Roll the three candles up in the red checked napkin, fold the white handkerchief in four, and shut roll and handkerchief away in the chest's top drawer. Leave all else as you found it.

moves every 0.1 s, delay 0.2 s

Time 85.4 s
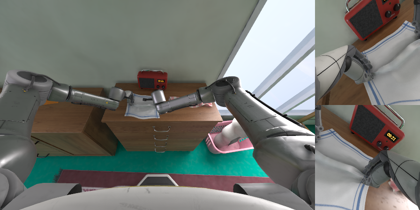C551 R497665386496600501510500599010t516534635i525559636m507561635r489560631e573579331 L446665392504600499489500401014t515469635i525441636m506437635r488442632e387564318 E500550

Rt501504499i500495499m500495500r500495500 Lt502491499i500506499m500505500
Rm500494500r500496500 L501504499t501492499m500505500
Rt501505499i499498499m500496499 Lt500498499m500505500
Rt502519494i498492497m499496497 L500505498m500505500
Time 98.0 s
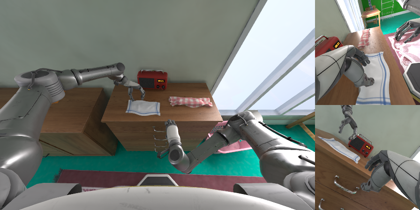C551 R514664328493582556497444582050t513518634i525584636m507584636r489585632e597612303 L463645382507595471403500475050t513482634i525416635m507416636r489415631e395566322 E500550

R487539506e484515494 L512505496511515501500
R488537507e484512497 L511505496511515500500
R491533506e486509497 L509504496510513500500
R494528506e489507497 L508503496508511501500
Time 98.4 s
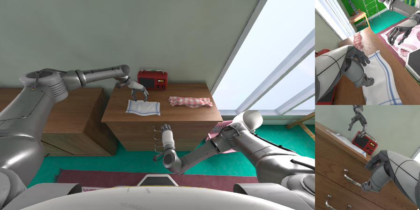C551 R509680331493582557498442582050t513518634i525584636m507584636r489585632e590621298 L468647381501599486400501498050t513482634i525416635m507416636r489415631e397567323 E500550

R496523506e492504498 L506502497506508501500
R499518505e495502500 L504502498503505500500
R500512503 L502501498
R500507502
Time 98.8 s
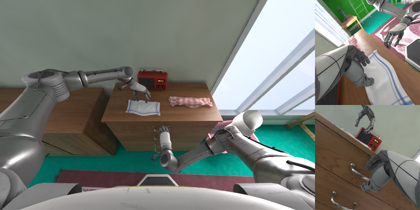C551 R507690334493582557498442582050t513518634i525584636m507584636r489585632e586624297 L470648381500600495401500511050t513482634i525416635m507416636r489415631e398567323 E500550

hold
hold
hold
R501501499
L501501500
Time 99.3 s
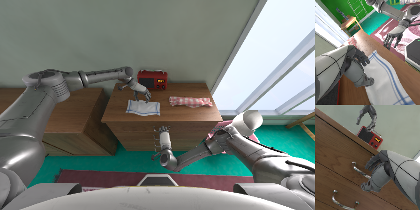C551 R507691334493582557498443582050t513518634i525584636m507584636r489585632e585624297 L470648381500600495401500511050t513482634i525416635m507416636r489415631e398567323 E500550

R500502499 L500501501501500500500
L500501500
hold
hold
hold
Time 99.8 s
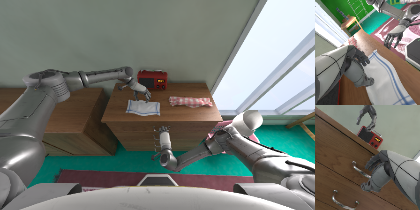C551 R507692334493582557498443582050t513518634i525584636m507584636r489585632e585625296 L470648381500600496401500511050t513482634i525416635m507416636r489415631e398568323 E500550

R500501501
R500501502
R500501503
R500501504
R500501505
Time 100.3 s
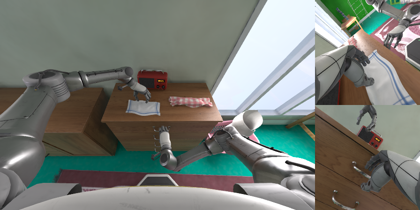C551 R506692335493582557498443582050t513518634i525584636m507584636r489585632e585624297 L470648381500600496401500511050t513482634i525416635m507416636r489415631e398568323 E500550

R501502504
R501502504
R500502504
R500501504
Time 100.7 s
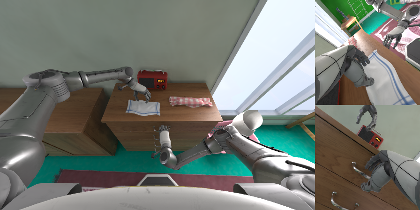C551 R506692337493582557498443582050t513518634i525584636m507584636r489585632e585624297 L470648381500600496401500511050t513482634i525416635m507416636r489415631e398568323 E500550

R500501504
R500502505
R500502504
R500501504
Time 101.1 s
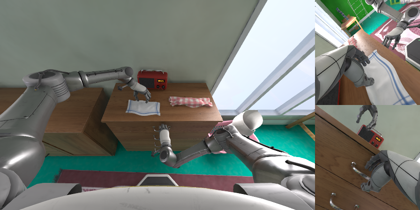C551 R506693340493582557498443582050t513518634i525584636m507584636r489585632e585624298 L470648381500600496401500511050t513482634i525416635m507416636r489415631e398568323 E500550

R500501504
R500502505e498495506
R500502505
R500500498m499502500
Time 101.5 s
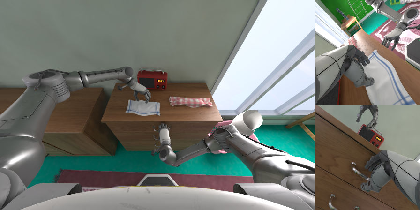C551 R506693342493582557498442582049t513518634i525584636m507582635r489585632e584623299 L470648381500600496401500511050t513482634i525416635m507416636r489415631e398568323 E500550

Rm499504500
R501501499
Rm500501500
hold
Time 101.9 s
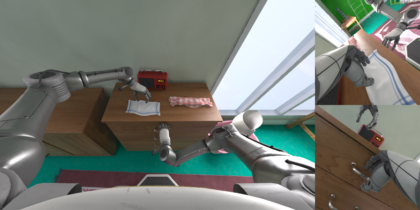C551 R506693341493582557498442582050t513518634i525584636m506583635r489585632e584623298 L470648381500600496401500511050t513482634i525416635m507416636r489415631e398568323 E500550

hold
R500502498
R500504496m501502501
R500507494
R500510494m500499500
R500514495
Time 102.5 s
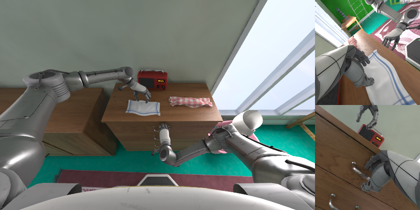C551 R506694340493582557498443582050t513518634i525584636m507585636r489585632e584624298 L470648381500600496401500511050t513482634i525416635m507416636r489415631e398568323 E500550

R501516497
R501514498
R500510497
R500506494
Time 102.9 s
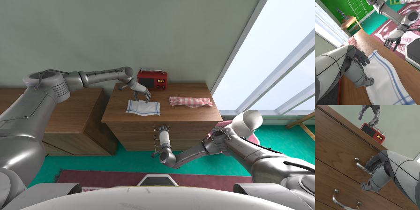C551 R506700339493582557498442582050t513518634i525584636m506583635r489585632e582627295 L470648381500600496401500511050t513482634i525416635m507416636r489415631e398568323 E500550

R501503490
R501501485
R501501479i500496499
R500500469i499492499r500495499e503505492
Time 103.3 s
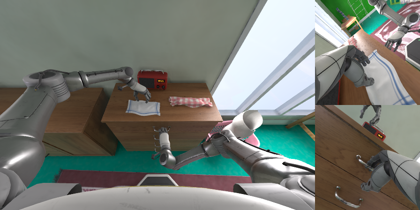C551 R506702337493582557498443582052t513518634i525589636m506583635r489587632e582628293 L470648381500600496401500511050t513482634i525416635m507416636r489415631e398568323 E500550

R500499459i499488499r499491499e503507489
R501499452i499485499m500496499r499489498e503510484
R501500453502500500500i499486499r500491498e502511482
R501501456i499490499r500494499e501511481
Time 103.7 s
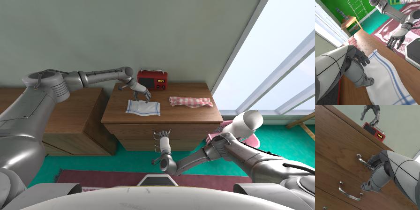C551 R507702324493582556498444583052t513518634i525588635m506584636r489587632e584631287 L470648380500600496401500511050t513482634i525416635m507416636r489415631e398567322 E500550

R501502458e504513474
R501502458m500501500e507514468
R502502456r500499500e508515464
R502501455e509514459
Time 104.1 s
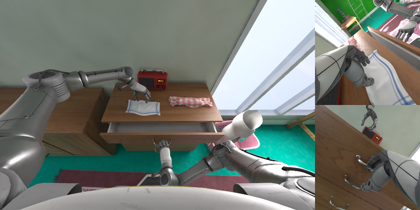C551 R507701308493582557498443582049t513518634i525582635m506583635r489582631e585637277 L470648381500600496401500511050t513482634i525416635m507416636r489415631e398568323 E500550

R502501456i500495499r500499500e509513457
R502501460e506509465
R501502465i499496500r500499500e505507469
R501502471r500501500e505505471
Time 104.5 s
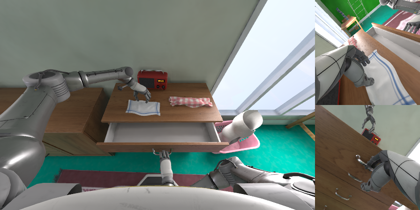C551 R508701289493582557498443582049t513518634i525582635m507584635r489582631e588642261 L470648381500600496401500511050t513482634i525416635m507416636r489415631e398568323 E500550

R501501477e504503479
R501501483i500496500
R501501488
R501501493
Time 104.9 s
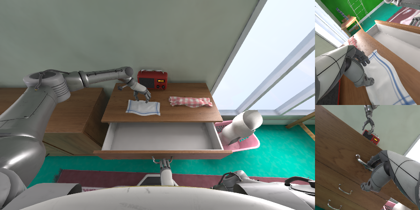C551 R508701280493582557498443582050t513518634i524583635m507584635r489584631e589644252 L470648382500600496401500511050t513482634i525416635m507416636r489415631e398568323 E500550

hold
hold
R501500499 L501504498
R501497500 L501510497
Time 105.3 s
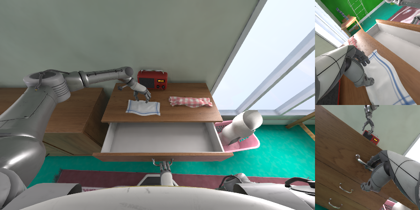C551 R508702278493582557498443582050t513518634i525583636m507584635r489584631e589644251 L470648381500600496401500511050t513482634i525416635m507416636r489415631e399568323 E500550

R501491501r500500501 L501517496
R500485502i500497499e509497498 L502522495500499500500
R500477502500500500500i500499499r500501500e512497493 L502524495
R500470501499500500500i500502500 L501523496
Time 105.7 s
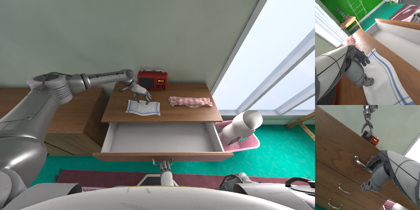C551 R508698279493582557498443582048t513518634i525580635m507584635r489584632e590644251 L471655380500600495401500511050t513482634i525416635m507416636r489415631e400572323 E500550

R500463501498500500500i500504501e514496495 L501520497
R501457503498500500500e514496491 L500516499
R501453503497500500500i500502500e512496492 L501512499
R502453506496500500500e510497488 L500509499
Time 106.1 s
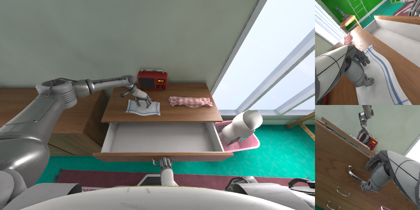C551 R508682280493584554497446584050t513518634i525583636m507584635r489585631e596642247 L471663380500600495401500510050t513482634i525416635m507416636r489415631e402577323 E500550

R506458514496500500500 L500506499
R512465523496500500500
R517473534496500500500
R522479542496500500500e521484528
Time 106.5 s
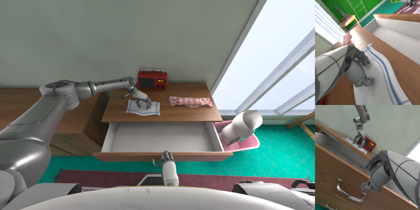C551 R510664286493588548497452588050t513518634i525584635m507584635r489585631e601640247 L471665380500600496401501510050t513482634i525416635m507417635r489415631e403579323 E500550

R525481545496500500500e524480532
R525482546496501500500e524477532
R525482546495500500500e524475531 L499504499m499499500
R525482546495500500500e525472530
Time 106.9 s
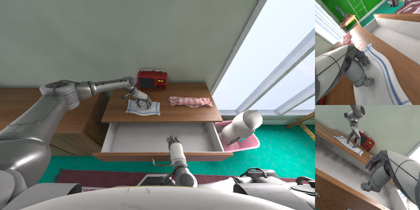C551 R520655305494591541497459591050t513518634i525584635m507584635r489585631e611632259 L471665380500600496401500510050t513483634i525416635m507417635r489415631e402579323 E500550

R526484545495500500500e526469529 Lt500499500m499499501
R528487544496500500500e525464526
R532491543496500499500e529461520
R535495542495500499500e529459514
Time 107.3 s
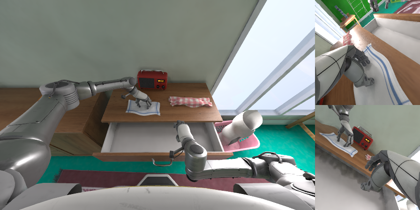C551 R531649324493594533497467594050t513518634i525584635m507584635r489585631e622618271 L471665380500600496401500510049t513482634i525416635m506417635r489415631e402578323 E500550

R536499540495500500500e528459510
R537500540495501500500e526460508
R538500541495501500500e521461508
R538501541495500500500e518462507 Lm500498501
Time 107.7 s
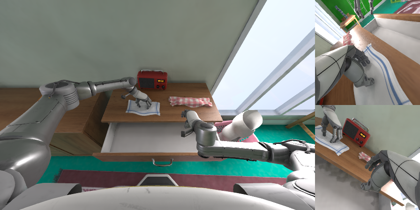C551 R546647342494597525496475597050t513518634i525584635m507584635r489585631e634602275 L471665380500600496401500510049t513482634i525416635m506417635r489415631e402579323 E500550

R538501540496500500500e514465507
R538501540496500500500
R538501541495500500500
R538501541495500499500 Lt500499500
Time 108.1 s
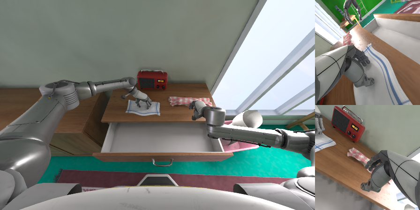C551 R562648359494598518496482598050t513518634i525584635m507584635r489585631e640587278 L471665380500600496401500510049t513482634i525416635m506417635r489415631e402579323 E500550

R537501540495500499500
R538501540495500500500 Lt500498500m500498502
R537501540495500500500e496478520
R537501540495500499500e493479523 Lm500497502
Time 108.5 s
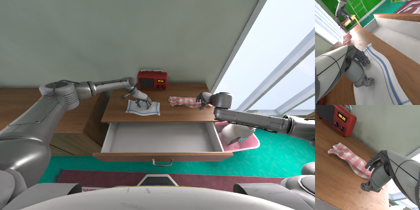C551 R581648379494599508496492600050t513518634i525584635m507584635r489585631e641578283 L471665380500600496401500510049t513482634i525416635m507417635r489415631e402579323 E500550

R536500539496501499500e491482523
R533500536496501499500
R525500527497500499500
R515500517
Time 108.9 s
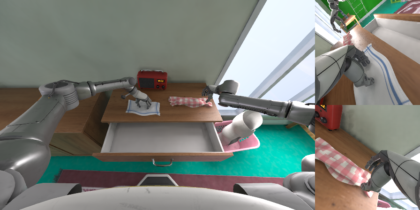C551 R594648393494600501496498600050t513518634i525584635m507584635r489585631e637570292 L471665380500600496401501510048t513481634i525416635m507417635r489415631e402578322 E500550

R507501507500500499500 Lt500500499m499496501
hold
hold
Lm500496501
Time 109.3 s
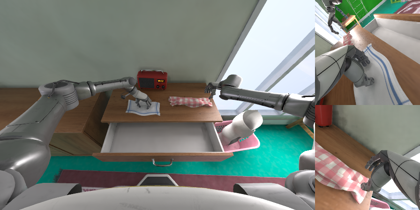C551 R599648398495600500496500600050t513518634i525584635m507584635r489585631e635569295 L471665379500600496401501510048t513481633i525416635m506417635r489415631e402579322 E500550

Lt500500501
Lm500495502
R498500499 Lt500501501
R497500499
hold
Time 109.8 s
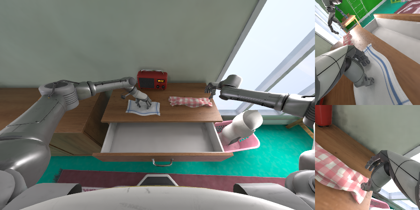C551 R598648398495600500496500600050t513518634i525584635m507584635r489585631e635569295 L471665380500600496401501510049t513481634i525416635m507416635r489415631e402578322 E500550

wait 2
Lt500497500i500503500m500502500r500503500
Lt501495500i500504500m500505500r500505500
L499505499i500504500r500505500
Lt501495500i500504500m500505500r500505500
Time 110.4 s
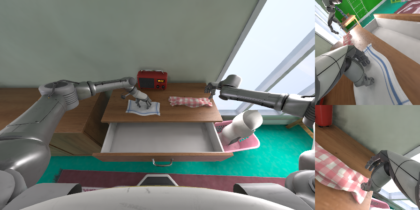C551 R598648398495600500496500600050t513518634i525584635m507584635r489585631e635569295 L471665380500600496401500510046t513480634i525419635m507418635r489418631e402578322 E500550

Li500504500m500505500r500505500
Lt501495500i500504500r500505500
Lt501495500i500504501m500504501r500505500
L499506498t501494500i500504501m500504501r500505500
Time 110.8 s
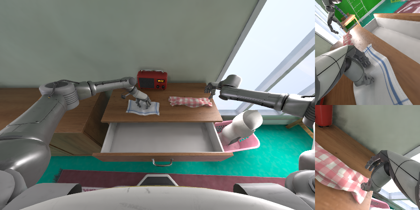C551 R598648398495600500496500600050t513518634i525584635m507584635r489585631e635569295 L471665380499600496401500510038t514479634i525424635m507424635r489425631e402578323 E500550

Lt501494500i500505500m500504500r500505500
L497505498t501494500i500507500m500505500r500505500
Lt501494500i500507500m500505500r500505500
L498506498t501494500i500506500m500505500r500505500
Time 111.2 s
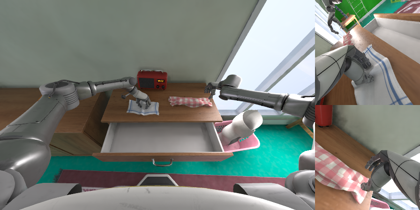C551 R598648398495600500496500600050t513518634i525584635m507584635r489585631e635569295 L471665380500600496401500510028t515474635i525430636m507429635r489431631e402578323 E500550

Lt501494500i500507500m500505500r500505500
Lt501493499i500507499m500505500r500505500
Lt501493499i500507499m500505500r500505500
L499505498t501493500i500506500m500505500r500505500
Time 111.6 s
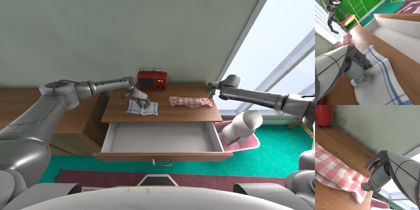C551 R598648398495600500496500600050t513518634i525584635m507584635r489585631e635569295 L471665380500600496401500510016t515469635i525438636m507435635r489438631e402578323 E500550

Li500505500m500505500r500505500
Lt501494500i500506499m500505500r500505500
L499506497t500498499i499506499m500505500r500505500
L499506497m500505500r500505500
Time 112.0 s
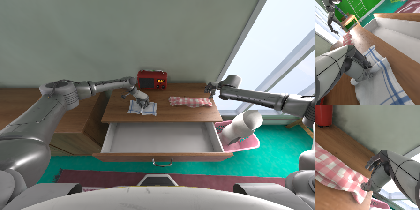C551 R598648398495600500496500600050t513518634i525584635m507584635r489585631e635569295 L471665380499600496401500510004t516464635i525445635m507442635r489444631e402578323 E500550

Lm500505500
Lt501491498m500501499
Lt503475492i497510496m499504497
Lt505462483i495518491m499508495
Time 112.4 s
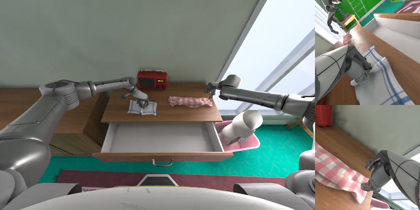C551 R598648398495600500496500600050t513518634i525584635m507584635r489585631e635569295 L471665380499600496401500510002t516465635i525448635m507446635r489449632e402578322 E500550

Lt506458479i494521489m499511494
Lt505459479
Lt505460480i494521489
Lt505460480i494522489m498512494
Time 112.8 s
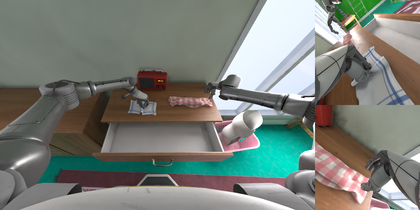C551 R598648398495600500496500600050t513518634i525584635m507584635r489585631e635569295 L471665380500600496401500510000t517462634i525448635m507446635r489449632e402578322 E500550

Lt505459479
Lt505459479i493522488
Lt506459479i494522488
Lt506459479
Lt505460479
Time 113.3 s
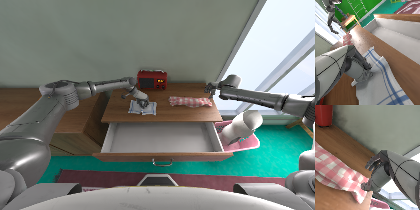C551 R598648398495600500496500600050t513518634i525584635m507584635r489585631e635569295 L471665380500600496401500510000t517461634i525448635m505446635r489449632e402579323 E500550

Lt505460479
Lt505460479
L499501499t505460479
Lt505460479
L498501499t505460480
L498495499t505460479
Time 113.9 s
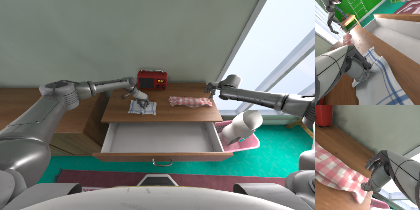C551 R598648398495600500496500600050t513518634i525584635m507584635r489585631e635569295 L471665379500600496401500510000t517461634i525447635m505447634r489449632e402578322 E500550

L498488499t505460480
R499500499 L499483499t505460480
L500483498t505460480
L499486499t505460479
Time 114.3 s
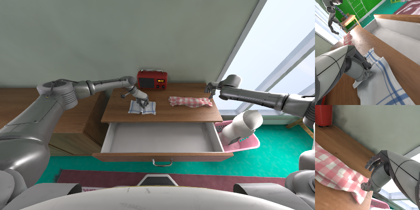C551 R598648398495600500496500600050t513518634i525584635m507584635r489585631e635569295 L471661379500600496401500510000t517460634i525447636m505447634r489449632e400576322 E500550

L499491499t505460479m501511494
L499496499t505460479
Lt505460479
Lt505460479i492524487m496513493
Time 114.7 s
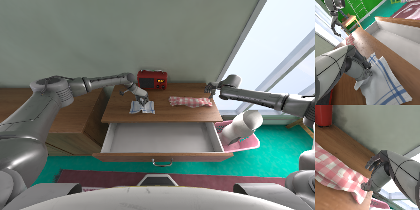C551 R598648398495600500496500600050t513518634i525584635m507584635r489585631e635569295 L471656379500600496401500510000t517460634i525446636m509446635r489449632e398573322 E500550

Lt505460479
Lt505460479
Lt505460479
L499501498t505460479
L498501498t505460479i492523488
Lt505460479
Lt505460479
Lt505460479
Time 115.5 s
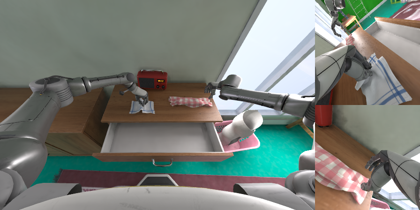C551 R598648398495600500496500600050t513518634i525584635m507584635r489585631e635569295 L471656379500600496401500510000t517460634i526447635m509446635r489449632e398573322 E500550

Lt505460479
L500497498t505460479
L500492496t505460479
L499483494t505460479e495485501
L498474492t505460479
L499466490t505460479
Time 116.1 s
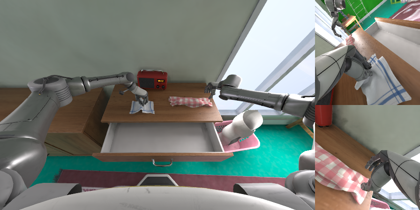C551 R598648398495600500496500600050t513518634i525584635m507584635r489585631e635569295 L471653378500600496401500510000t517460634i526447636m509446635r489449632e396570321 E500550

L498463487500499500500t505460479
L494466482t505460479
L490474477t505460479e480476490
L484484471499499501500t505460479
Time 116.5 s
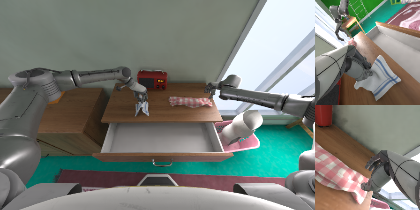C551 R598648398495600500496500600050t513518634i525584635m507584635r489585631e635569295 L470639374499600496400500509000t517460634i526447636m509446635r489449632e389561319 E500550

L480492466499498501500t505460479
L477498463499497501500t505460479
L475501461499497501500t505460479
L474503460500498501500t505460479
